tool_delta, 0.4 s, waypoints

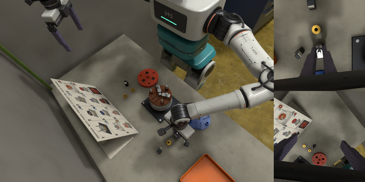R -381 504 606, 0 100 0, 23 0 97, 128. L 61 838 224, 0 100 0, -63 0 78, 17. Base. Camera 866, -14 86 49, 99 16 0

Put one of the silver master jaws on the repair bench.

R500500500 L500500506500500500514
